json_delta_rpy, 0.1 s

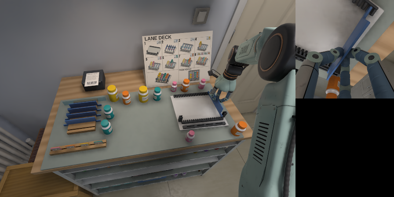R 479 -234 935, -5 4 -100, -5 -100 -4, 1, tips 0 -10 147, 6 5 146, -6 5 146. Base. Head -9 50. Camera 50 198 1518, 64 -10 -76, -15 -99 0

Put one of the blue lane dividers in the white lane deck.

{"arm": {"position": {"x": 0.1, "y": -1.3, "z": -1.1}, "grip": 0.00}}
